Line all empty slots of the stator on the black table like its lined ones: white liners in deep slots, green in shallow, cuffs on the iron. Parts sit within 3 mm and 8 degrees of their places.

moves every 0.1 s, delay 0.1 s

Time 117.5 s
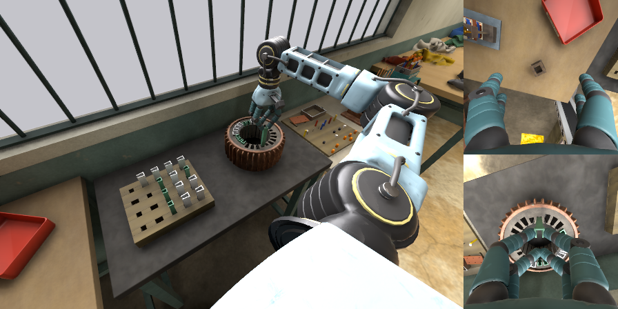C546 R526601381499600497405498468009t519486630i519511631m481505630r481494630e580555329 L365577249500600500566500575112t519566631i519434631m481434631r481566631e393533178 E451546

R501502499
R501504499
R500505499
R500505499
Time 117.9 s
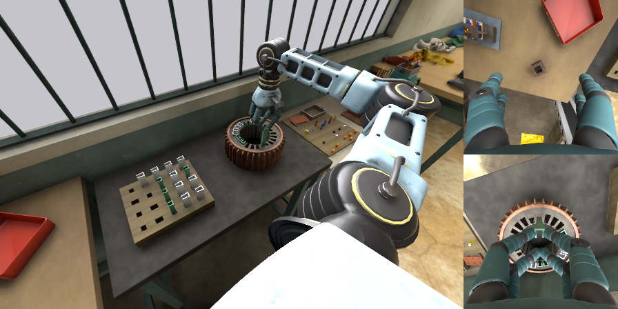C546 R526602382499600497405498468009t519486630i519511631m481505630r481494630e580555329 L365577249500600500566500575112t519566631i519434631m481434631r481566631e393533178 E451546

R500504499
hold
hold
hold
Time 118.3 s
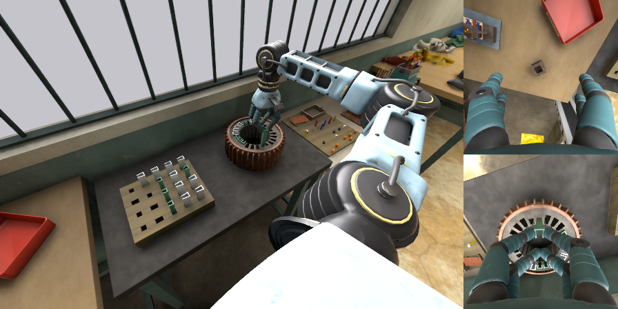C546 R526604382499600497405498468008t519486630i519511631m481505630r481494630e580555329 L365577249500600500566500575112t519566631i519434631m481434631r481566631e393533178 E451546

R501502499
R501503499
hold
R500502500
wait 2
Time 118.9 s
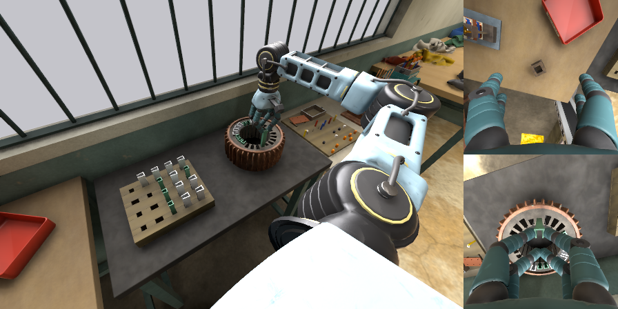C546 R526604382499600497405498468008t519486630i519511631m481505630r481494630e580555329 L365577249500600500566500575112t519566631i519434631m481434631r481566631e393533179 E451546

hold
hold
R501498499
R501494499
R501490499
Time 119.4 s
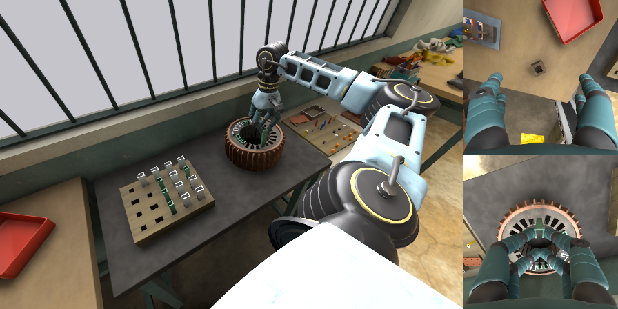C546 R526604382499600497405498468008t519486630i519511631m481505630r481494630e580555329 L365577249500600500566500575112t519566631i519434631m481434631r481566631e393533178 E451546

R500488499
R500489498
hold
hold
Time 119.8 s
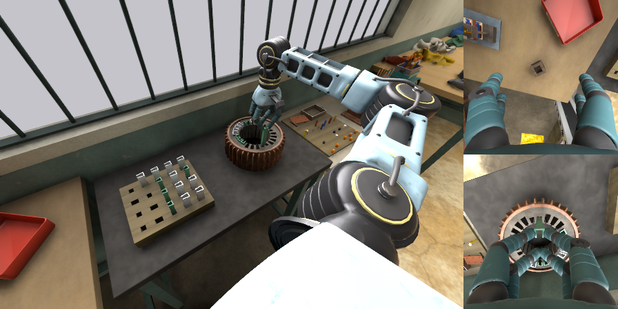C546 R526601381499600497405498468009t519486630i519511631m481505630r481494630e580555328 L365577249500600500566500575112t519566631i519434631m481434631r481566631e393533178 E451546

hold
hold
hold
hold
hold
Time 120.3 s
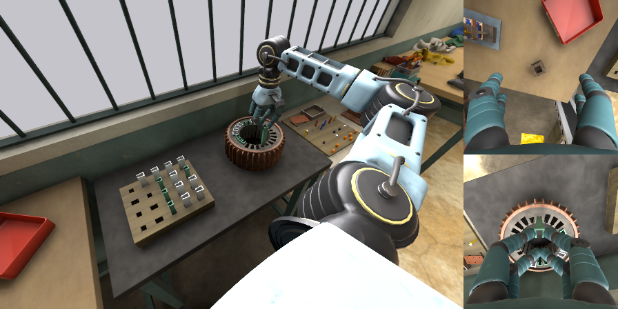C546 R526601381499600497405498468009t519486630i519511631m481505630r481494630e580555329 L365577249500600500566500575112t519566631i519434631m481434631r481566631e393533178 E451546

hold
R500501499500499501500
R500502499
R500502499
R500502499500500500500
R501503499
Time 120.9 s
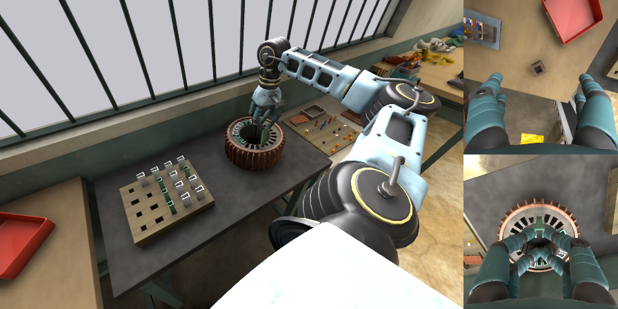C546 R526602382498600497405497468009t519486630i519511631m481505630r481494630e580555329 L365577249500600500566500575112t519566631i519434631m481434631r481566631e393533178 E451546

R501504499
R501505499
R500505499
R500504499
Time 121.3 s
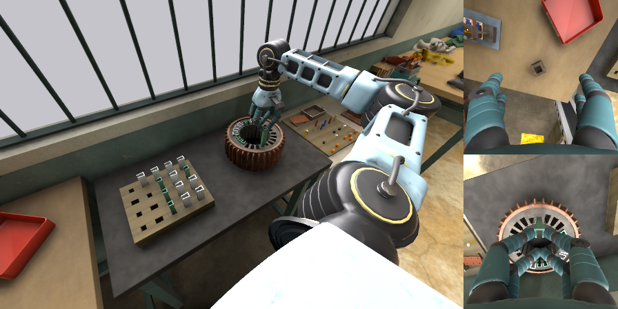C546 R526603382498600497405497468009t519486630i519511631m481505630r481494630e580555329 L365577249500600500566500575112t519566631i519434631m481434631r481566631e393533178 E451546

hold
Rt500508498i500484493
hold
hold
R501502499
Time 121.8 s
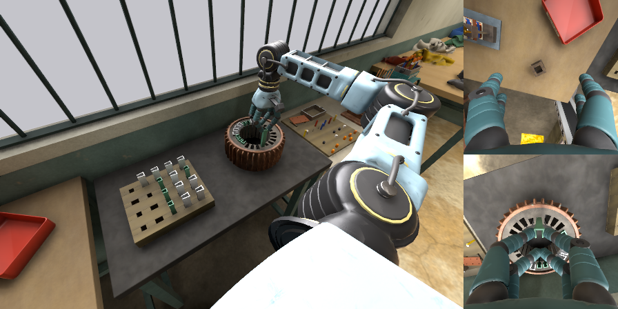C546 R526604382498600497405497468009t519485631i519510631m481505630r481494630e580555329 L365577249500600500566500575112t519566631i519434631m481434631r481566631e393533179 E451546

R501504499
hold
hold
hold
hold
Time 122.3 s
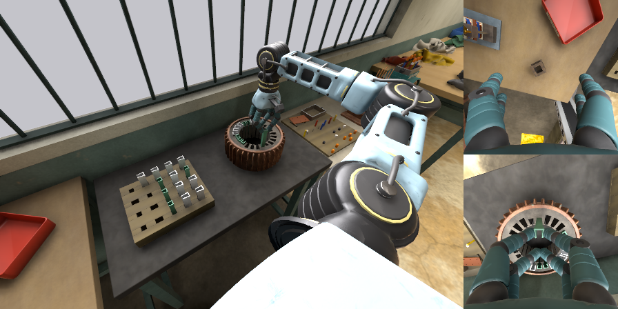C546 R526604382498600497405497468009t519485631i519510631m481505630r481494630e580555329 L365577249500600500566500575112t519566631i519434631m481434631r481566631e393533179 E451546

R500498499
R500494499
R500490499
R500488499
Rt500510496i500486493
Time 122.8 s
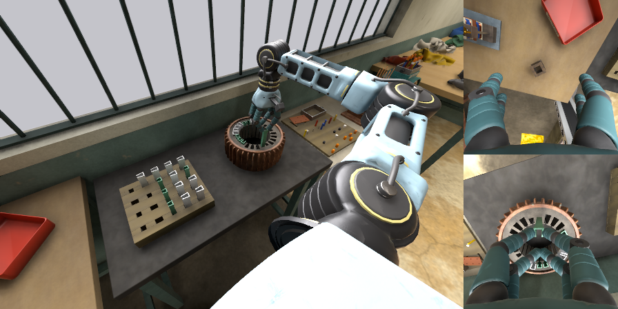C546 R526603381498600497405497468009t519485631i519510631m481505630r481494630e580555328 L365577249500600500566500575112t519566631i519434631m481434631r481566631e393533178 E451546

hold
R500496498
hold
hold
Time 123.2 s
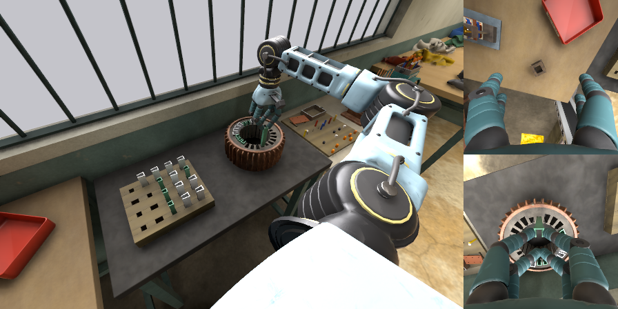C546 R526601382498600497405497468009t519485631i519510631m481505630r481494630e580555329 L365577249500600500566500575112t519566631i519434631m481434631r481566631e393533178 E451546

hold
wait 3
R500501499
R500502499
R500502499501500499500
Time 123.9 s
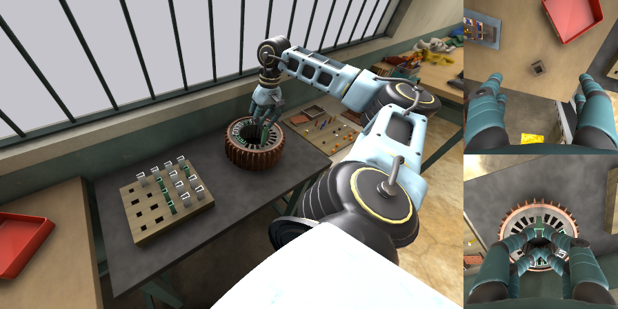C546 R526601382498600497405497468009t519485631i519510631m481505630r481494630e580555329 L365577249500600500566500575112t519566631i519434631m481434631r481566631e393533178 E451546

R500501499
R500502499
R500504499500500500500
R501505499
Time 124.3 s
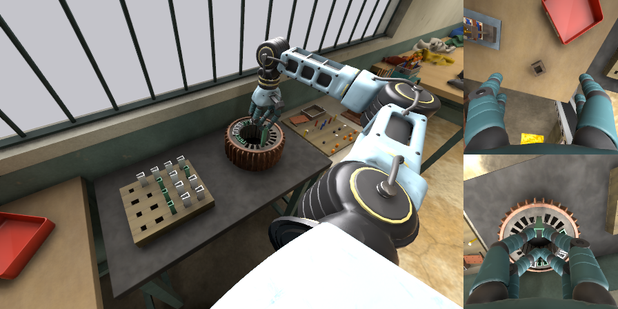C546 R526602382499600497405498468009t519485631i519510631m481505630r481494630e580555329 L365577249500600500566500575112t519566631i519434631m481434631r481566631e393533178 E451546

R501505499
hold
hold
hold
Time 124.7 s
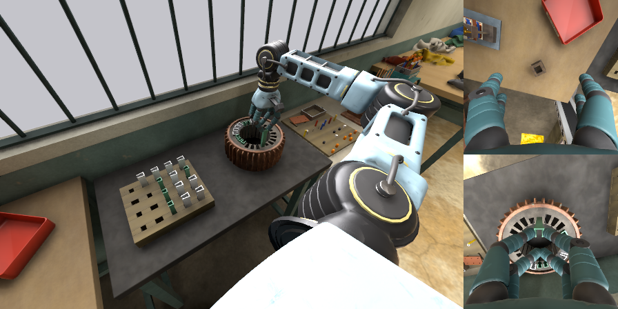C546 R526604382499600497405498468009t519485631i519510631m481505630r481494630e580555329 L365577249500600500566500575112t519566631i519434631m481434631r481566631e393533178 E451546

hold
R500501498
R500502498
hold
hold
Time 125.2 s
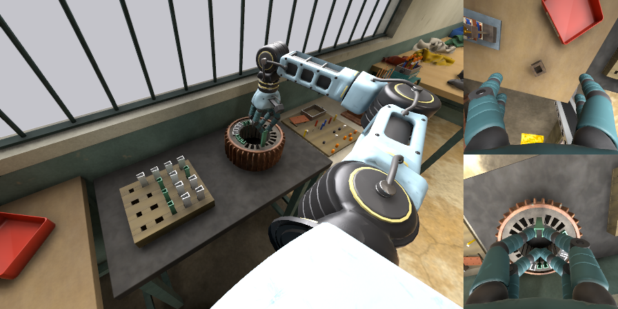C546 R526604382499600497405498468009t519485631i519510631m481505630r481494630e580555329 L365577249500600500566500575112t519566631i519434631m481434631r481566631e393533178 E451546

R500500499
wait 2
R501503499
R501508499
R501517499
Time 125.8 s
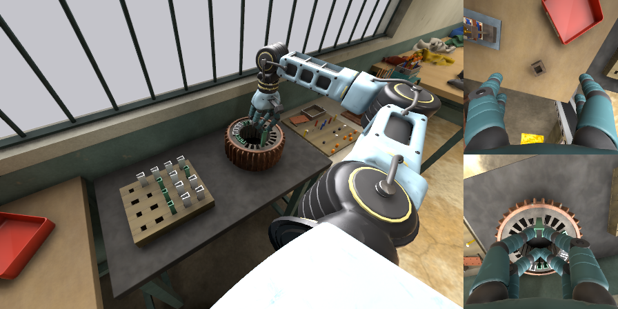C546 R526605382499600497405498468009t519485631i519510631m481505630r481494630e580555329 L365577249500600500566500575112t519566631i519434631m481434631r481566631e393533178 E451546

R500525499
R500531499
R500531499
R501526498
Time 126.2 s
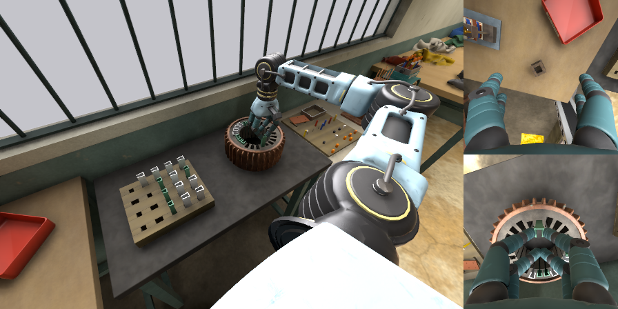C546 R526612382499600497405498468009t519485631i519510631m481505630r481494630e580556329 L365577249500600500566500575112t519566631i519434631m481434631r481566631e393533178 E451546

R501518498
hold
R500504499
hold
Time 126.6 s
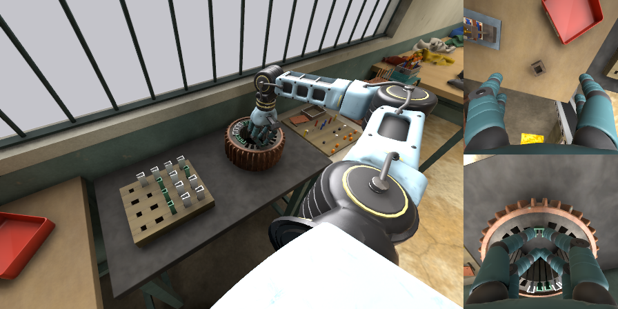C546 R526620381499600497405498468009t519485631i519510631m481505630r481494630e580556329 L365577249500600500566500575112t519566631i519434631m481434631r481566631e393533178 E451546

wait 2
Rt500507497i500489495m500490495r500510495
Rt500503499i500496499m500497499r500503499
Rt500499500i500501500m500501500r500499500
Rt500497500i500503500m500503500r500497500
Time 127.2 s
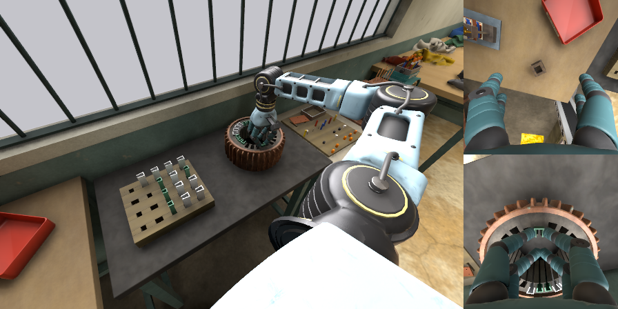C546 R526620382499600497405498468010t519485631i519511631m481506631r481493631e580556329 L365577249500600500566500575112t519566631i519434631m481434631r481566631e393533178 E451546

Rt500495500i500505500m500505500r500495500
Rt500493500i500509499m500512500r500490500
Rt500496500i500507499r500490500
Rt500501500i500504500
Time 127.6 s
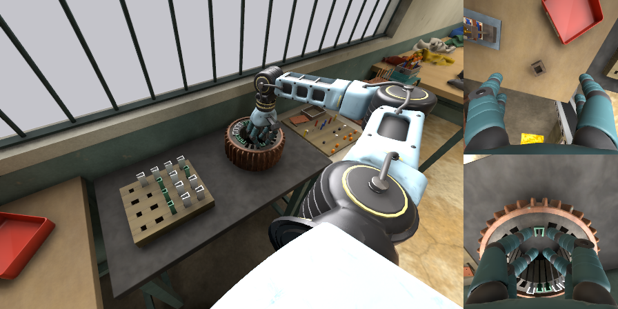C546 R526620382499600497405498468023t519479631i519517631m481513631r481486631e580556329 L365577249500600500566500575112t519566631i519434631m481434631r481566631e393533178 E451546

R501498499m500504500
R502491499t500502500
R503485499501500499500
R508485499502500496500
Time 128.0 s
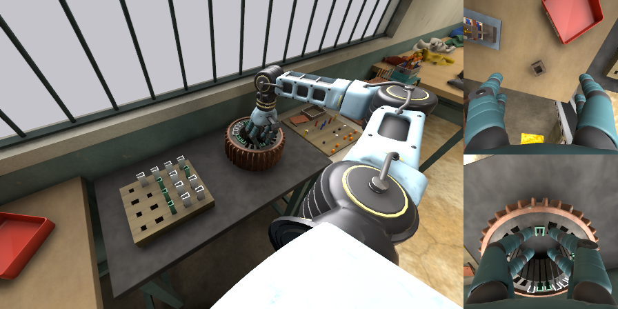C546 R526619382499600497405498468023t519480631i519520631m481519631r481481631e580556329 L365577249500600500566500575112t519566631i519434631m481434631r481566631e393533178 E451546

R512489498504501494500
R514495498504501493500
R512499498504501493500
R508505498503500495500
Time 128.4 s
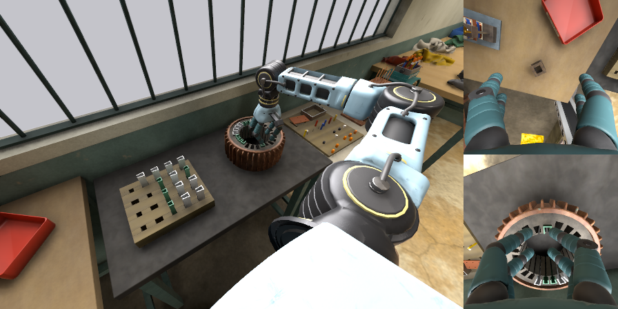C546 R530616382505600501405505469023t519480631i519520631m481519631r481481631e582556327 L365577249500600500566500575112t519566631i519434631m481434631r481566631e393533178 E451546

R504508498
R502508498
hold
hold
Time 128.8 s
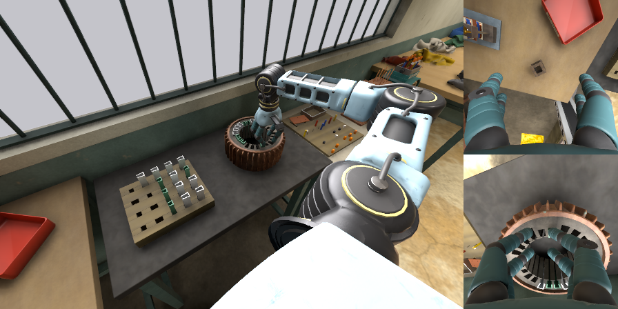C546 R531618381508600503405509469022t519480631i519519631m481519631r481481631e582556327 L365577249500600500566500575112t519566631i519434631m481434631r481566631e393533178 E451546

hold
hold
R500490500i500502501
R499481499500498500500
R493476497500494500500
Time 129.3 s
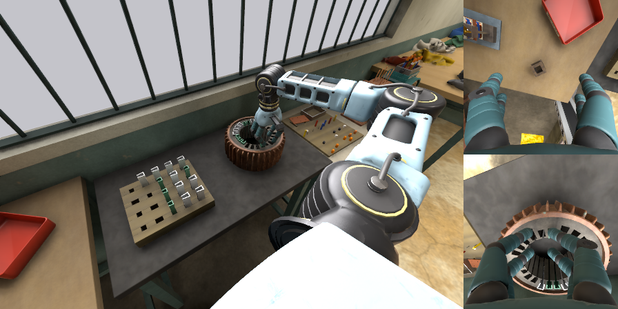C546 R532617381508600503405509469022t519480631i519519631m481519631r481481631e582556327 L365577249500600500566500575112t519566631i519434631m481434631r481566631e393533178 E451546

R484480494499488500500
R470488489498480500500
R456494485497473500500
R440498480497467501500
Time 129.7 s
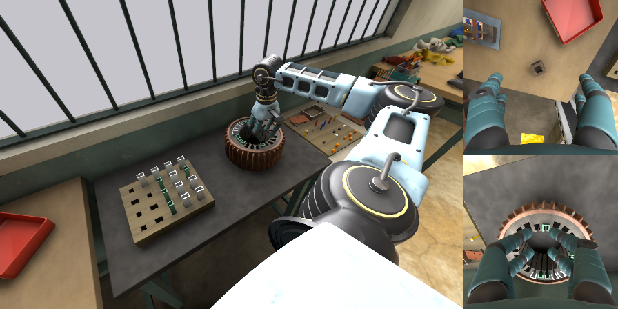C546 R527611380508600503410508458023t519480631i519520631m481519631r481481631e581555328 L365577249500600500566500575112t519566631i519434631m481434631r481566631e393533178 E451546

R428499475497463501500
R418499470497461502500e452492529 Le500500501
R412499468497460502500
R410498467497459502500
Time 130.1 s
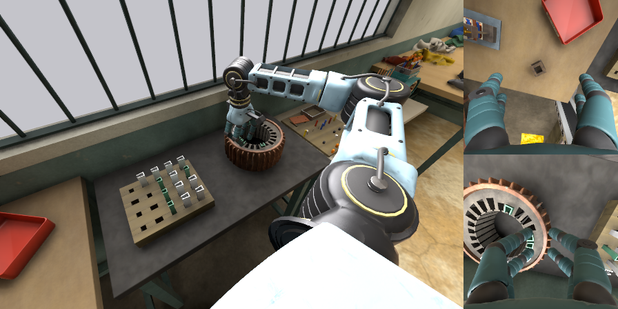C546 R505611373506600502434506425023t519480631i519520631m481519631r481481631e569554336 L365577249500600500566500575112t519566631i519434631m481434631r481566631e393533178 E451546

R410499466497459501500
R410499465498459502500
R410499465498460502500
R411499465498460503500e420495501
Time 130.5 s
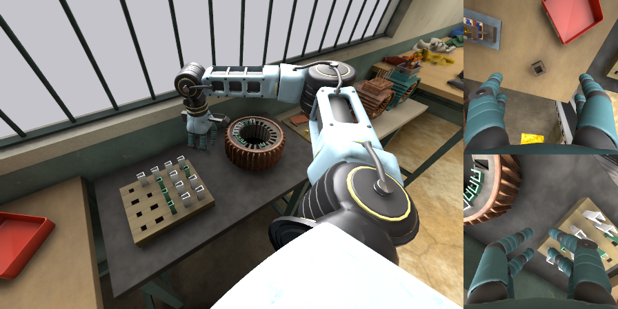C546 R475610362505600501475502403023t519480631i519520631m481519631r481481631e547551344 L365577249500600500566500575112t519566631i519434631m481434631r481566631e393533178 E451546

R412500465498460503500
R417499467499460503500
R425499469499460503500
R438499474499464503500
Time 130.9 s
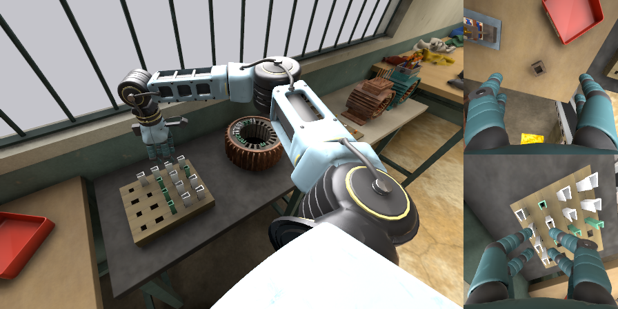C546 R445610351503600500521500402023t519480631i519520631m481519631r481481631e520549343 L365577249500600500566500575112t519566631i519434631m481434631r481566631e394533178 E451546

R450502479499469503500
R465510485500478503500
R478519491500485502500
R489529496
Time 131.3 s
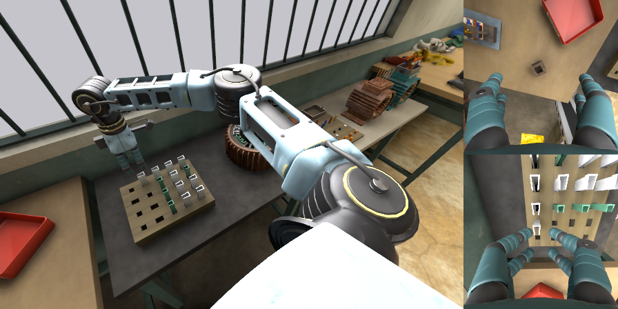C546 R427611343501600499556499417023t519480631i519520631m481519631r481481631e503551337 L366577249500600500566500575112t519566631i519434631m481434631r481566631e394533178 E451546

R496534499
R500531500501499501500
R501523500
R502513500
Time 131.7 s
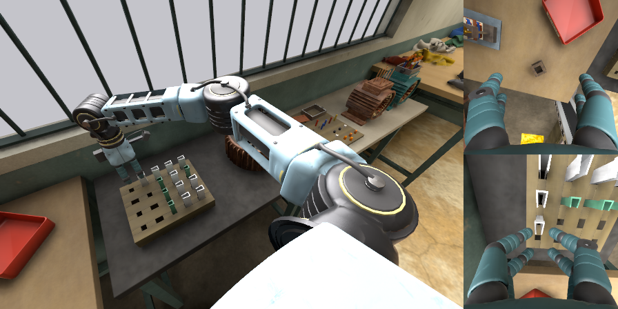C546 R423621342500600499562499421023t519480631i519520631m481519631r481481631e499556335 L366577249500600500566500575112t519566631i519434631m481434631r481566631e394533178 E451546

hold
hold
hold
hold
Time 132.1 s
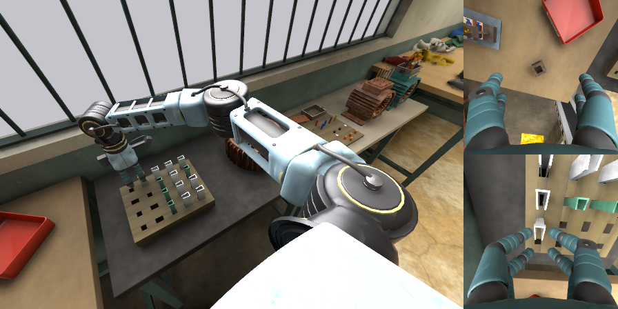C546 R423625342500600500562500421023t519480631i519520631m481519631r481481631e499557335 L366577249500600500566500575112t519566631i519434631m481434631r481566631e394533178 E451546

hold
hold
R502500500
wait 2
R502499500t500505500i500494499m500496500r500504500
R502499500
Rt500505500m500496500
Rt500505500i500495500m500496500r500504500
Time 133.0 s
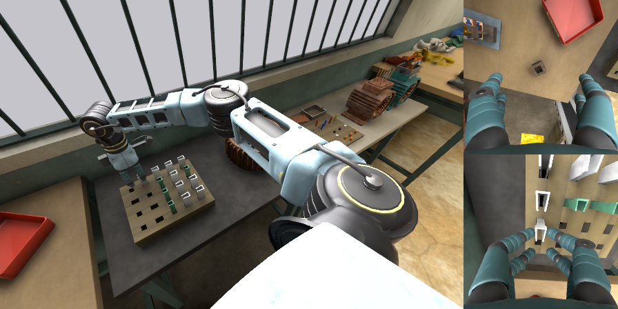C546 R424625342500600500562500421015t519485631i519516631m481516631r481484631e499557335 L366577249500600500566500575112t519566631i519434631m481434631r481566631e394533178 E451546

Rt500502500i500499500m500496500
Rt500499500i500501500m500496500r500504500
Rm500496501r500504501
Rm500496501r500504501
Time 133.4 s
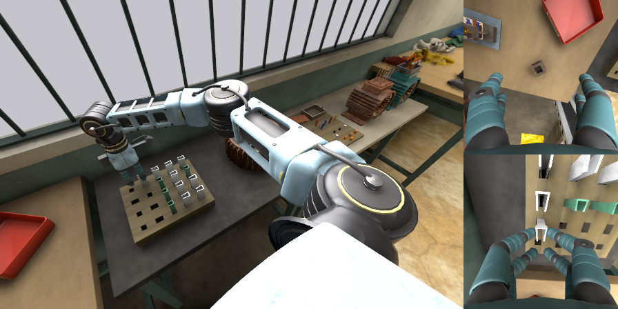C546 R424625342500600500562500421014t519485631i519516631m481512631r481487631e500557335 L366577249500600500566500575112t519566631i519434631m481434631r481566631e394533178 E451546

Rm500495500r500504500
Rm500494500r500505500
Rt500501500m500497500
Rt500505498i500494498m500494497r500506497
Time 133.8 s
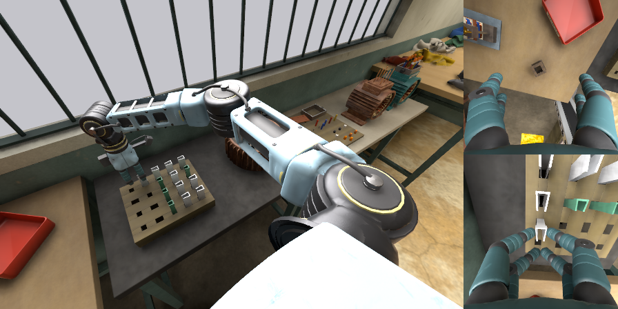C546 R424625342500600500562500421015t519485631i519516631m481507632r481492631e500557335 L366577249500600500566500575112t519566631i519434631m481434631r481566631e394533178 E451546

Rt500505500i500495500m500497499r500504500
Rt500501500i500499500r500502499
Rt500503499i500494498m500492497r500507497
Rt500507497i500488495m500487494r500513494
Rt500509496i500485494m500484492r500515492
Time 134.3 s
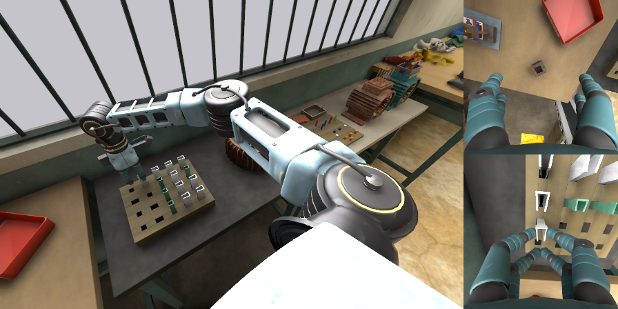C546 R424625342500600500562500421012t519487631i519515631m481506631r481493631e500557335 L366577249500600500566500575112t519566631i519434631m481434631r481566631e394533178 E451546

Ri500486494
R501494500t500509496m500484492r500515492
R501485500
R501468500
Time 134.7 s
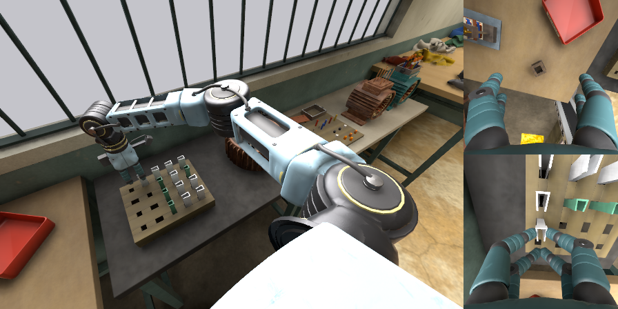C546 R424624342500600500562500421010t519488630i519514631m481505631r481494631e500557335 L366577249500600500566500575112t519566631i519434631m481434631r481566631e394533178 E451546

R501449499
R502437500500503500500
R503434501500509500500
R509445505499518500500
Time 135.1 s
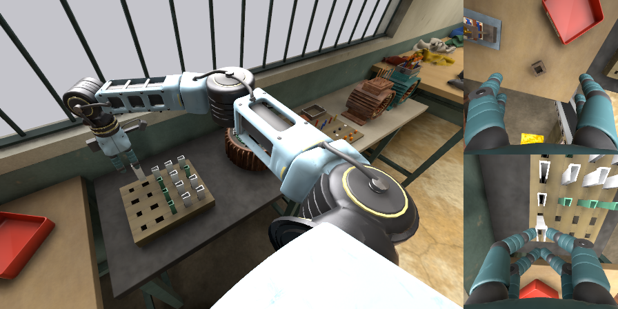C546 R424608342500600500560501420010t519488630i519514631m481505631r481494631e501551336 L366577249500600500566500575112t519566631i519434631m481434631r481566631e394533178 E451546

R516463510499528500500
R528480517499538500500
R540491522500546500500
R553497528500551499500
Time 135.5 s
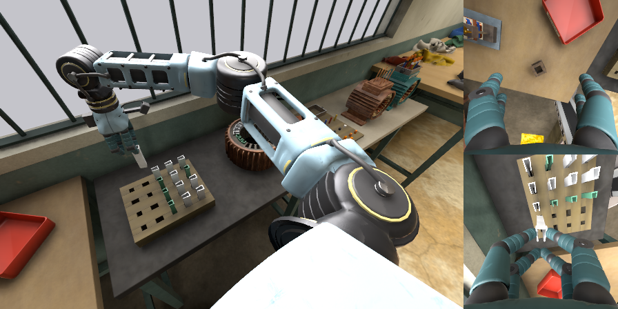C546 R429595346499600500531500405010t519488630i519514631m481505631r481494631e505545337 L366577249500600500566500575112t519566631i519434631m481434631r481566631e394533178 E451546

R564499532499554499500e557497518
R573500534499555500500
R578500535499555500500
R581501535499555500500
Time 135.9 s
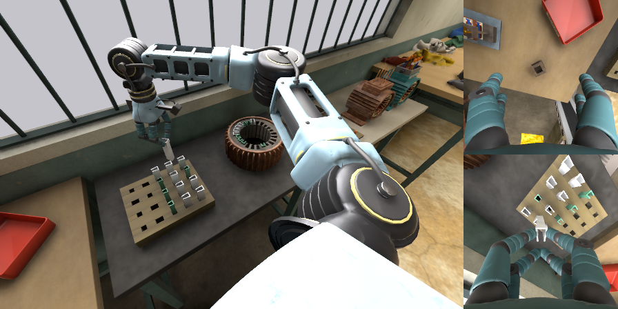C546 R450596357499600500470500405010t519488630i519514631m481505631r481494631e523545343 L366577249500600500566500575112t519566631i519434631m481434631r481566631e394533178 E451546

R582500535499555499500
R583500534499555499500
R584500533499555499500
R584500531499555500500
